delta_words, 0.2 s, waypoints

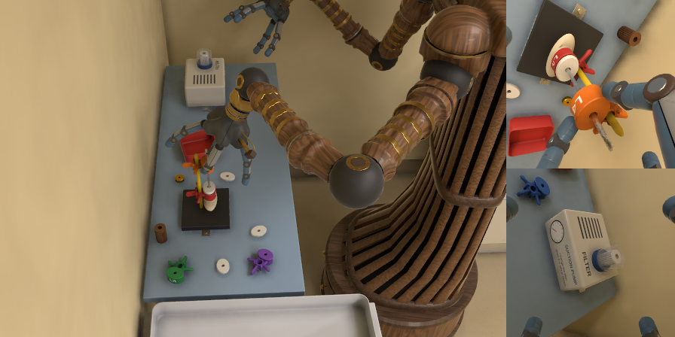R -23 1129 1794, -70 50 -51, -65 -15 74, 195, tips 0 -110 179, 109 0 179, 0 109 179, -109 0 179. L -127 1122 1148, -44 90 -5, -17 -14 -98, 44, tips 0 31 179, 116 0 177, 0 -32 179, -116 0 177. Base. Camera 1328, 0 71 71, 100 0 0

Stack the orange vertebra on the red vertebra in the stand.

R right 0t500500500i500500500m500500500r500500500 L down 16 tipaway 2 cw 1 tipleft 7 close 14t500492497i500500500m499513495r500500500 B500500500
